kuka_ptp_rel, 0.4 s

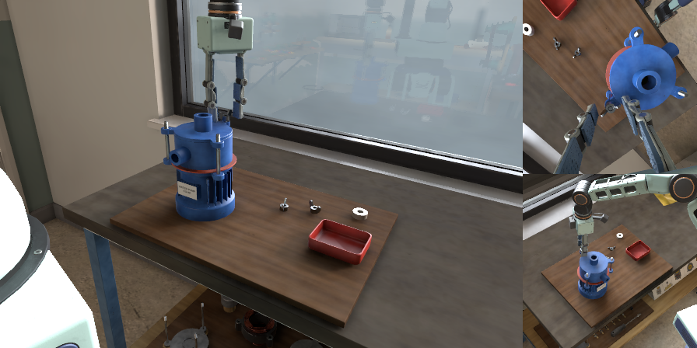R joints -12 51 37 74 -31 64 -29, 539 325 214, 1 0 -100, -98 18 -1, 47. Torso joints 437. Base. Camera 58 -273 423, 64 64 -42, 72 -69 4

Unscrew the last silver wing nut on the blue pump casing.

PTP_REL {A1 -5.32, A2 -2.15, A3 -10.08, A4 -0.31, A5 9.01, A6 -2.02, A7 45.89}
